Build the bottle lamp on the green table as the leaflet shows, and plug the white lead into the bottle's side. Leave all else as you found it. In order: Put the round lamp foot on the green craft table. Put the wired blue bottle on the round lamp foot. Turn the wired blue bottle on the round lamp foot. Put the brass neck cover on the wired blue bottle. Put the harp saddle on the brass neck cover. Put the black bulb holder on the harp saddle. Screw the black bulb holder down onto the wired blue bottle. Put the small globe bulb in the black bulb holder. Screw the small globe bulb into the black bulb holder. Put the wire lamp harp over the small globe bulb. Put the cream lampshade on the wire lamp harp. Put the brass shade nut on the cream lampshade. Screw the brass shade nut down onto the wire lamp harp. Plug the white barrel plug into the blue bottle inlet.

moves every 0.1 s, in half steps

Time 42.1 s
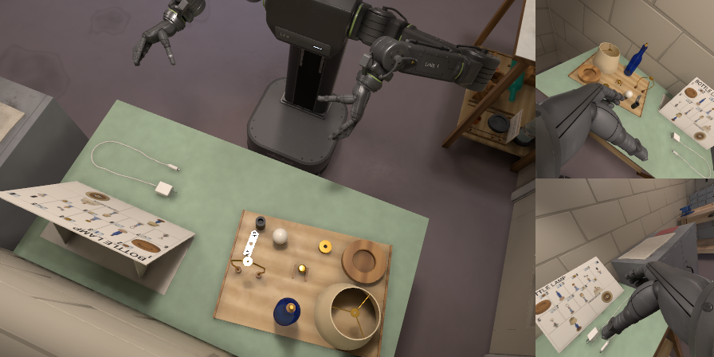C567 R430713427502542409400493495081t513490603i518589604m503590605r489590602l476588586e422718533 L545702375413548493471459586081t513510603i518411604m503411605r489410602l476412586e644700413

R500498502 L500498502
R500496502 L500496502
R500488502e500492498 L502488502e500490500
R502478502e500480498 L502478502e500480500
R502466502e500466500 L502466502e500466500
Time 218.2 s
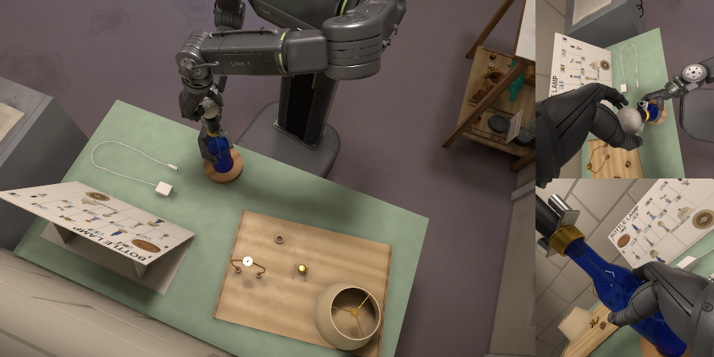C567 R475748375568503426426499432046t513508605i518566605m504566605r490568602l477572591e478736494 L471696377544589512585454527056t512495605i520426605m506427605r492466556l482467550e541622361

L505498495494350503500
L506500497494350501500
Rm500489497l499497501 L508498499494350501500e479460540
L508500499494350501500e474460545
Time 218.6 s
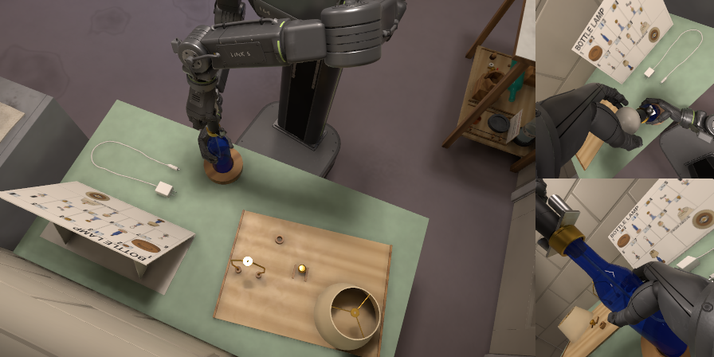C567 R475748375568503426426499432046t513508605i518566605m504566605r490568602l477572591e478736494 L471696377520590539535457583056t512495605i520426605m506427605r492466556l482467550e540618365

L510498500494350501500e472464548
L510498500494350501500e472470546
L509498503494350501500e469476544
L507498505494358501500t500496500i500505500m500505500e471482540
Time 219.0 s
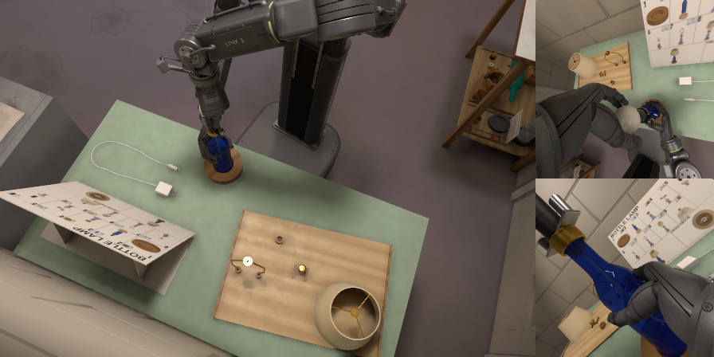C567 R475748375568503426426499432046t513508605i518566605m504566605r490568602l477572592e478736494 L472696377484591538459459582056t512495605i520426605m506427605r492466556l482467550e536612372

L507498505494370499500
Rl501498500 L507498505496400499500t500496500i500505500m500505500
L505500503498440500500t500496500i500505500m500505500
Lt500496500i500505500m500505500
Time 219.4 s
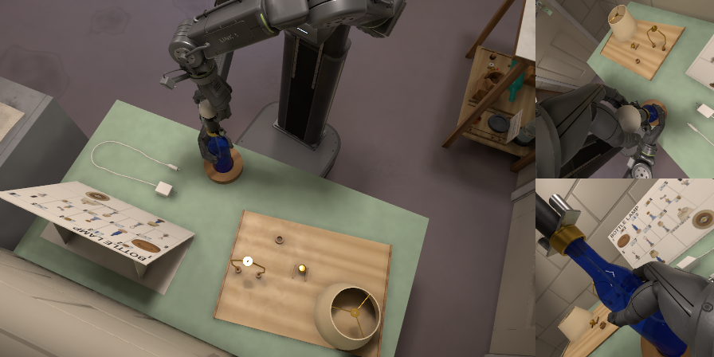C567 R475748375568503426426499432046t513508605i518566605m504566605r490568602l477572591e478736494 L472696377466592519419461544046t512491605i520432605m506432605r492466556l482467550e532610377

Lt500496500i500505500m500505500
L502498500500514500500t500496500i500505500m500505500
L500498500502546500500t500496500i500505500m500505500e505502493
L498498498502582500500t500498500i500501500m500501500
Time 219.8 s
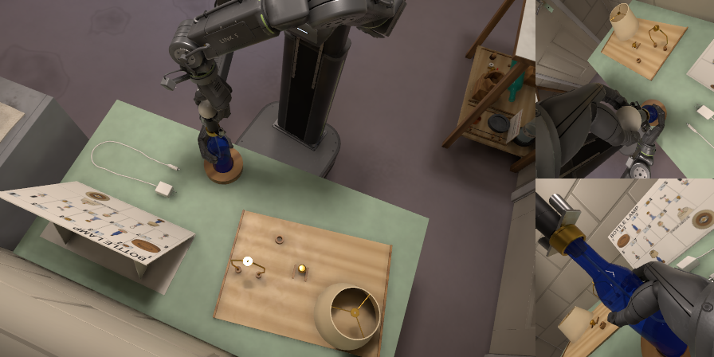C567 R475748375568503426426499432046t513508605i518566605m504566605r490568602l477572591e478736494 L472696377466592520419460544038t512488605i520437605m506437606r492466556l482467550e533610376

L497500496504614499500t500491498i499503499m500504498r500500499l500500499
L495500497504634499500t501484497i499507498m499507497r500500497l500500498e524518463
L495500497504644499500t501482496i499509498m499509497
L494498499504648499500t501482496i499510498m500510497l501500498
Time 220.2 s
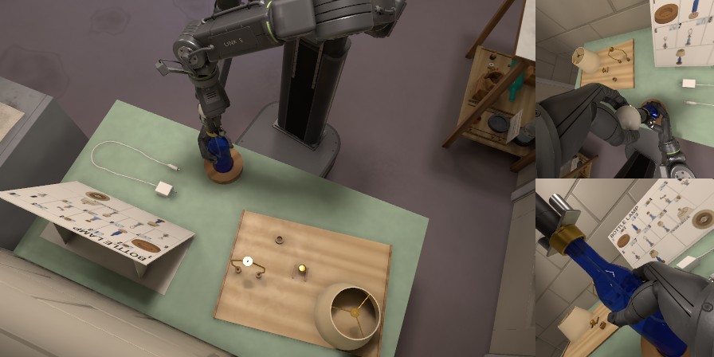C567 R475748375568503426426499432046t513508605i518567605m504566605r490568602l477572591e478736494 L471697377490591540470459586036t513486604i520437605m505437605r492466553l482467548e536613371

L494498501504648499500r500500498l501500498e526534455
L494498503504648499500r500500498
L495498505504650501500r500500498l500500498e521542458
L495498505504650501500
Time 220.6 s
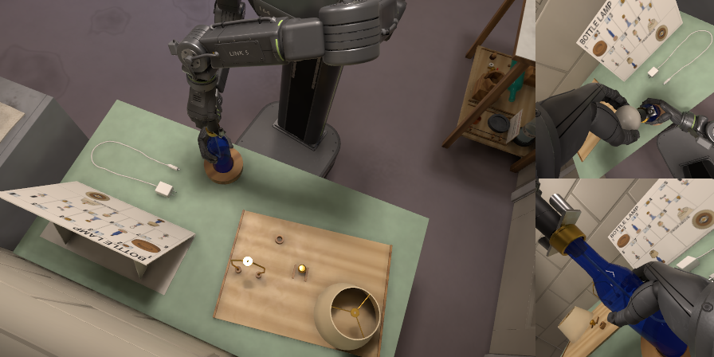C567 R475748375568503426426499432046t513508605i518566605m504566605r490568602l477572591e478736494 L471697377525590536545456578035t513485604i520438605m506437605r492466551l483467546e540619363

L495498507504650501500r500500498l500500498e513550461
L497498509504650499500
L499498508504650499500
Ri500483497l499497501 L502498510506650499500t500483496r500499498l500499499e497556474
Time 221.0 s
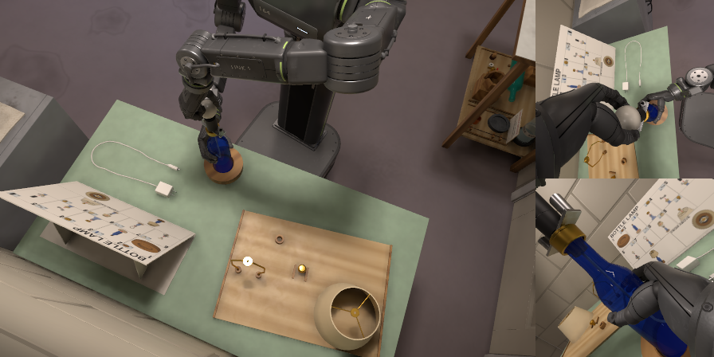C567 R475748375568503426426499432046t513508605i518566605m504566605r490568602l477572591e478736494 L471697378545589506588454516035t513485604i520438605m506437605r492466550l482467544e542628357

L503498508506648501500e492554479
L504498509506650501500e488536490
L506498509506650501500e482518501
Rl501498500 L508498509504650499500e479506508
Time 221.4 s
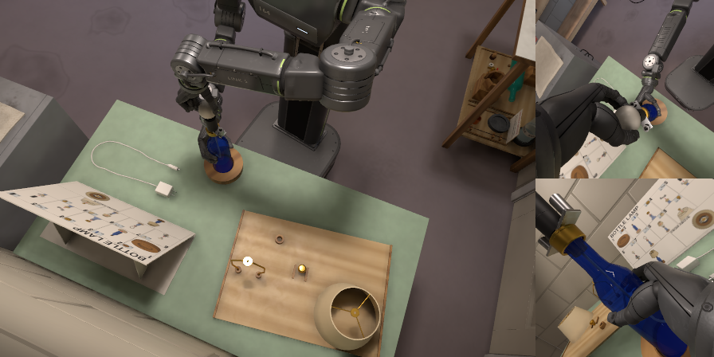C567 R475748375568503426426499432046t514508605i518566605m504566605r490568602l477572592e478736494 L471697377536589473569455443035t513485604i520438605m506437605r492465548l482466544e540634355

L507498507504650499500t500483497r500499499l500499499e476492514
L507498505506650499500e475478521
L509498503506650499500e475464529
L508498501506650499500e477460533
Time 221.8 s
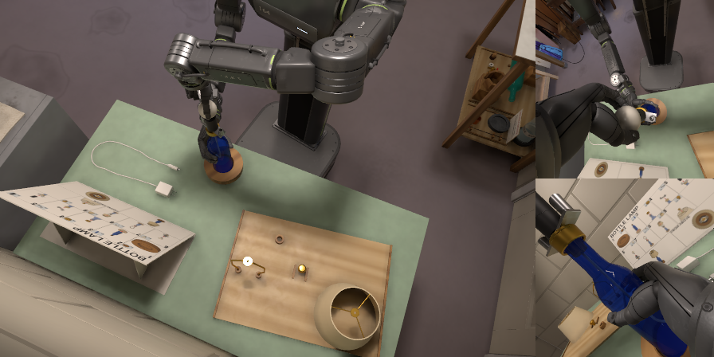C567 R475748375568503426426499432046t513508605i518566605m504566605r490568602l478572591e478736494 L472697378504590457501457410035t512486604i520438605m506438605r492465547l482465543e537632358

L510498500504650499500e480458534
L508498499504650499500e482458534
L508498497504650499500e486458533
L507498495506644497500e492472522
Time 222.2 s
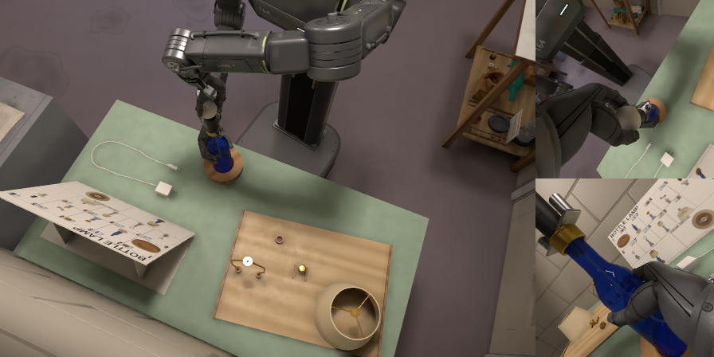C567 R475748375568503426426499432046t513508605i518566605m504566605r490568602l478572591e478736494 L471697378471591471432459439035t512486604i520438605m506438605r492465547l482465543e534625363

L505498495504630497500e496484513
L504498497504602497500t500490499i500505500m500505499e498484513
L504498499502564500500t500499500i500501500m500501500
Lt500501500i500499500m500499500
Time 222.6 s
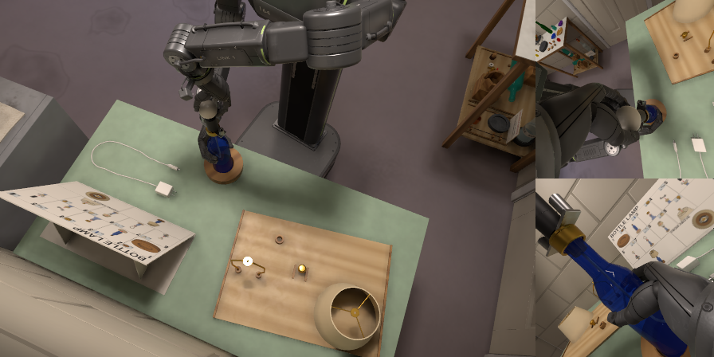C567 R475748375568503426426499432046t513508605i518566605m504566605r490568602l478572591e478736494 L472697377461592495409461490037t512487604i520438605m506437605r492465547l482465543e534622365

Lt500501500i500498500m500499500
Lt500502500i500498500m500498500
Lt500502500i500498500m500498500
Lt500507500i499492500m500491500r500501502l500501501
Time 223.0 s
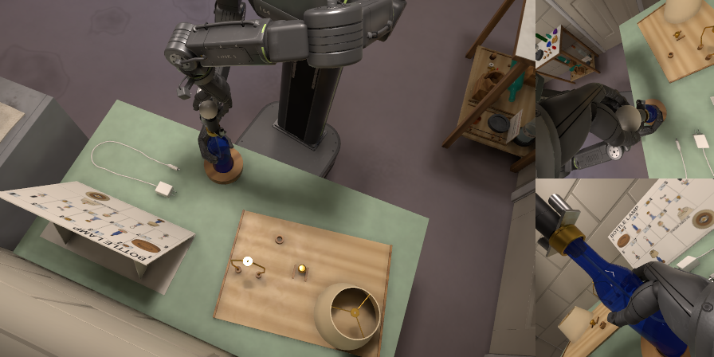C567 R475748375568503426426499432046t513508605i518566605m504566605r490568602l478572591e478736494 L472697377461592497408460494042t512489605i520434605m506434605r492465547l482465543e534621365

Li500492500r500501505l500502505
Ll500501503
Li500497500l501502503
L500500502500476500500r500500502l501501503e495496507
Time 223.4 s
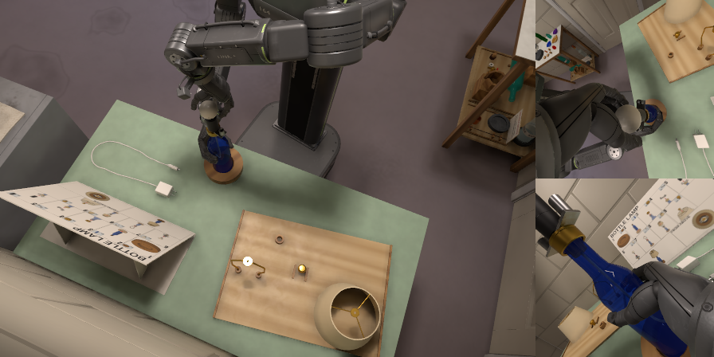C567 R475748375568503426426499432046t513508605i518566605m504566605r490568602l478572591e478736494 L472697378461592497408460494055t512495605i520427605m506427605r492466552l482467547e534621365

L501500504498442500500
L499498506496404501500r500500502e492488514
L497498509496376501500l500500501
L497498509496360501500r500500502l500500501
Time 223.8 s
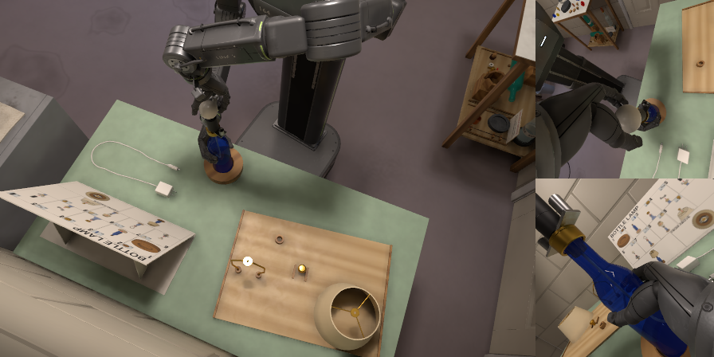C567 R475748375568503426426499432046t513508605i518566605m504566605r490568602l478572591e478736494 L472697378468591475425459448056t512495604i520427606m506427605r492466554l482468549e533620367

Rt498529496r500492498l500497501 L497500507496354501500e505516485
L495498505496352501500e512524475
L494500503496352501500e517530469
L494500501496350501500e521528468
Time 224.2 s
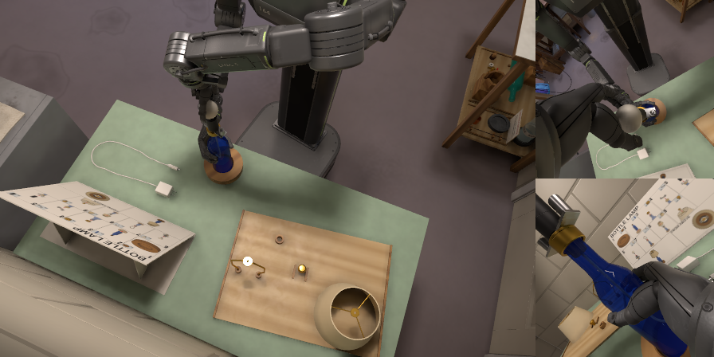C567 R475748375568503426426499432046t513508605i518566605m504566605r490568602l477572592e478736494 L471697377499590457489457410056t512495604i520427606m506427605r492466555l482468550e534622365

Rr500492499l500498500 L494500501496350501500e523526469
L494498501496350501500e524518475
L494498499496350501500e522502488
L495498497494350503500e520490496
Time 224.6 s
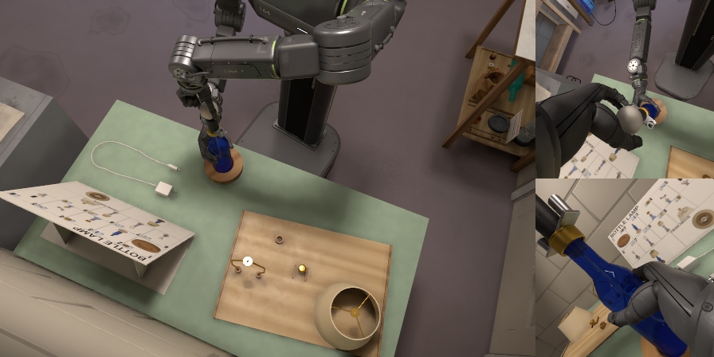C567 R475748375568503426426499432046t513508605i518566605m504566605r489568602l477572591e478736494 L471697377533589468560455434056t512495604i520427606m506427605r492466555l482468550e538625361

L495498497494350503500e518488499
L497498494494350503500e516490497
L499500494496350503500e512492498
L501500494496350503500e508492501
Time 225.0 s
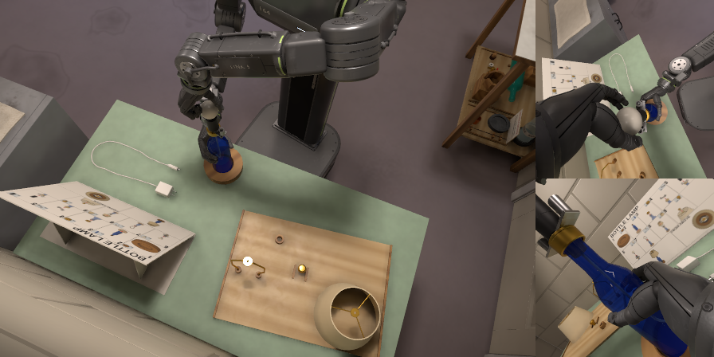C567 R475748375568503426426499432046t513508605i518566605m504566605r489568602l477572591e478736494 L471697377546589501589454504056t512495604i520427606m506427605r492466555l482468550e541623360

L503498493496350501500e505490505
L505498495494350501500e501494504
Rl500497501 L505498495494350501500
L506498497494350501500
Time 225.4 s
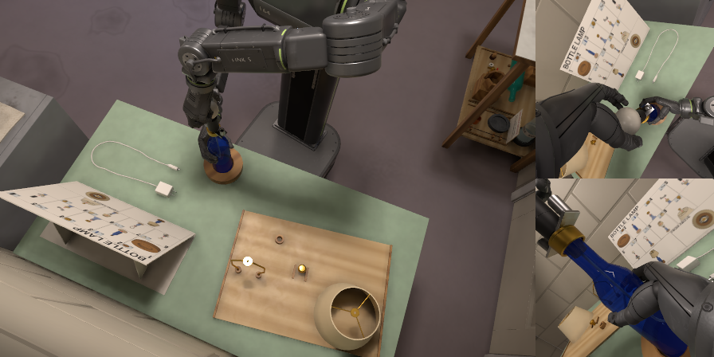C567 R475748375568503426426499432046t513508605i518566605m504566605r489568602l477572591e478736494 L472697377530590533554456571056t512495604i520427606m506427605r492466555l482468550e541621361

L508498497494350501500e480466534
L508498499494350501500e475464541
L508498501494350501500e473466543
L509500503494350501500e471472542
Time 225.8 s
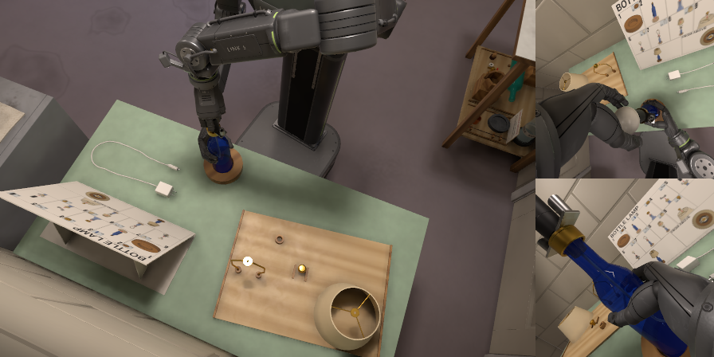C567 R475748375568503426426499432046t513508605i518566605m504566605r489568602l477572592e478736494 L471697377495591542481458589056t512495604i520427606m506427605r492466555l482468550e538616367

L509500504494350499500t500499500m500501500e471478540
L509500504494360499500t500495500i500504500m500505500e472482538
L507498505494376499500
L505498505496412501500t500495500i500504500m500505500
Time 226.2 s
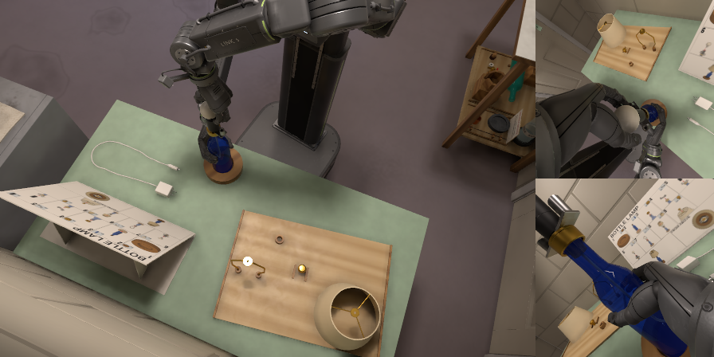C567 R475748375568503426426499432046t513508605i518566605m504566605r489568602l477572592e478736494 L472697377468592523424461551048t512491605i520430606m506431605r492466555l482468550e533612374

L503498504498452500500t500496500i500505500m500505500
Lt500496500m500505500
Lt500496500i500505500m500505500
L502500500500522500500t500496500i500505500m500506500
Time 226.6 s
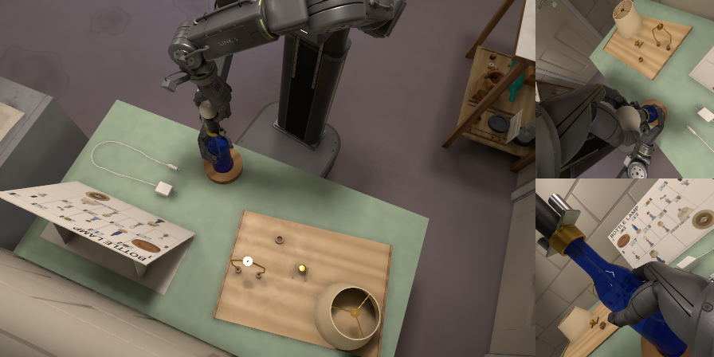C567 R475748375568503426426499432045t513508605i518566605m504566605r489568602l477572592e478736494 L472697377465592518418461541039t513487605i520435606m506436606r492466555l482468550e532612375

L500500500502554500500t500496500i500506500m500500499
L500500498504590499500t500501500i500506500e514510479
L497500496504616499500t500498499i500501499m500503499
L495500497504634499500t501490499i499504499m500507499r500500499l500499499
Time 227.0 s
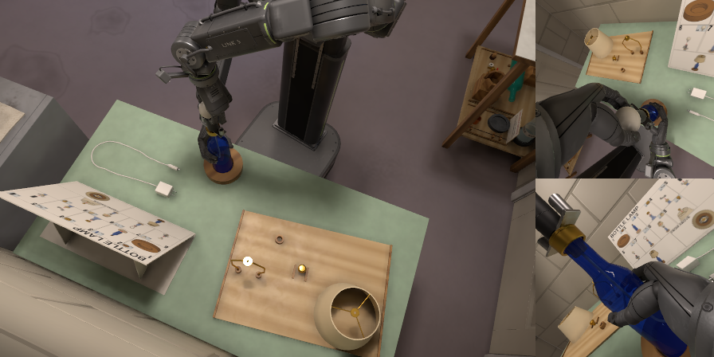C567 R475748375568503426426499432045t513508605i518566605m504566605r489568602l477572592e478736494 L472697377480591535448460575038t513488604i520438605m506437605r492466555l482468550e534613372

L494500499504642499500t501482497i499506498m500510498r500500497l500500498e525524461
L494498499504644499500t501480496i499509498l501500498
L494498501504644499500m499510497l501500498e525530461
L494498503504644501500r499500498l501500498
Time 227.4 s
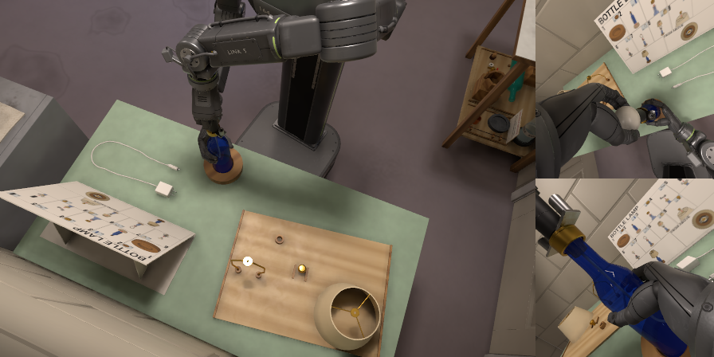C567 R475748375568503426426499432045t513508605i518566605m504566605r489568602l477572592e478736494 L471697377513590541519457588035t513485604i520438605m505437605r492466552l483467547e538618365

L495498505504644501500r499500498l500500498e521540462
L495498505504644501500r500500498l500500498
L497498505504644501500e512546465
L497500507504644499500t500482496r500500498l500500498
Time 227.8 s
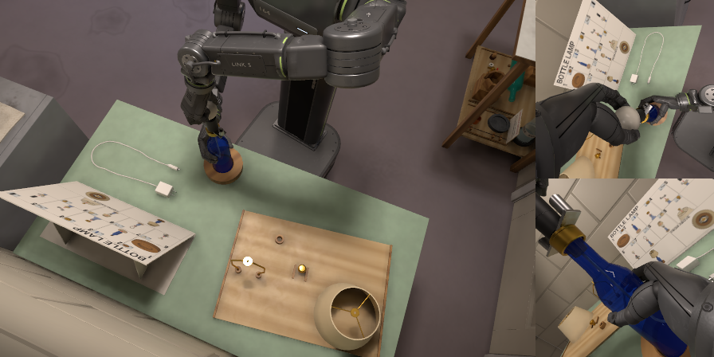C567 R475748375568503426426500432045t513508605i518566605m504566605r489568602l477572592e478736494 L471697377540589520578455544035t513485604i520438605m505437605r492466550l482467545e542625359

L499500508504644499500
L502500510504644499500e498554476
L501498508506644501500t499482496r500499498l500499499e494552481
L503498508506644501500e488534492
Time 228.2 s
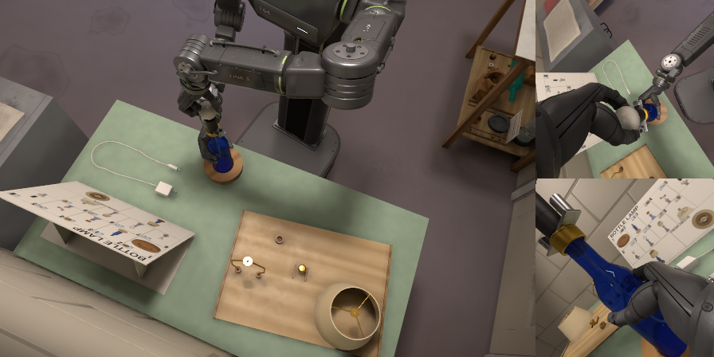C567 R475748375568503426426500432045t513508605i518566605m504566605r489568602l477572592e478736494 L471698378543589486585454472035t513485604i520438605m505437605r492465548l482467544e541633355

L505498507506644499500e484512503
L506498509504646499500e480494512
L507500507504646499500e478494512
L507500505506636499500e480490514
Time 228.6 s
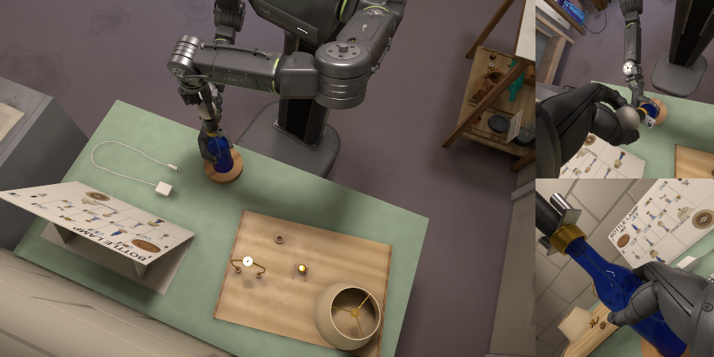C567 R475748375568503426426500432045t513508605i518566605m504566605r489568602l477572592e478736494 L471698378521589460536455418035t513485604i520438605m505437605r492465548l482466543e539634356

L507498503506620499500e481484518
L505498503504586499500e485480517
L502498502502550500500
hold
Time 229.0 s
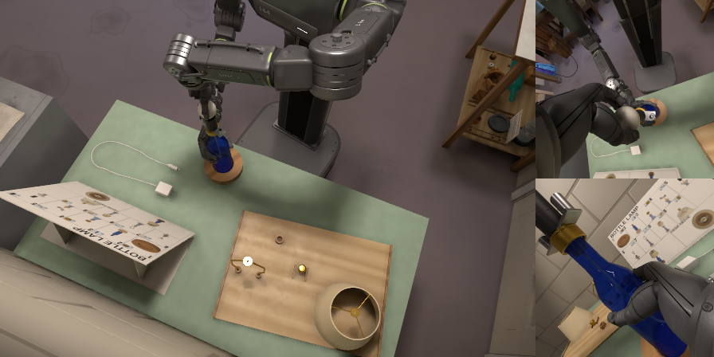C567 R475748375568503426426499432045t513508605i518566605m504566605r489568602l477572592e478736494 L471698378501590457494457410035t513485604i520438605m505437605r492465548l482466543e536632358

Ri499483497r501492499l500499500
hold
hold
L502498502500512500500t500481496i499509499m501511497r500499499l500499500
Rl501498500 L504498501500524500500t500479495i499510498m501512496e497494505
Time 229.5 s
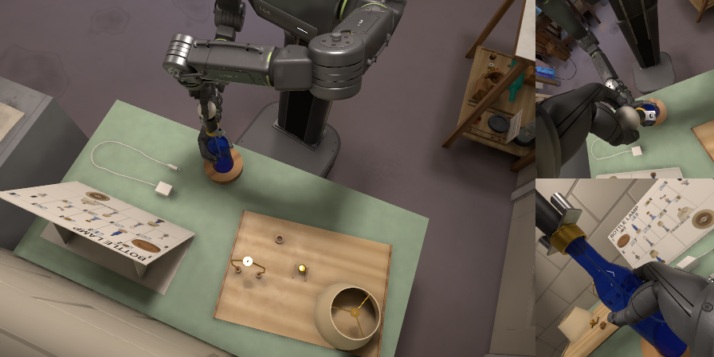C567 R475748375568503426426500432045t513508605i518566605m504566605r490568602l477572591e478736494 L471698378500590457492457410035t513485604i520438605m505437605r492465547l482466543e536632358

L504498501502534500500e496486509
L504498501502536500500
L504498501502538500500e494486511
Rl500497501 L504498501500538500500e494484513
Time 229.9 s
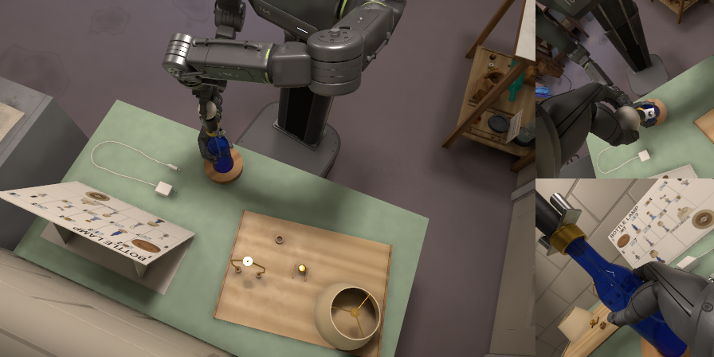C567 R475748375568503426426500432045t513508605i518566605m504566605r490568602l477572591e478736494 L471698378492591459474458413035t512486604i520439605m506437605r492464547l482465543e535630359

L504498501500538500500
L502498502500538500500e495496505
L502498502502538500500e495492507
Rl501499500 L502498502502538500500e494486511
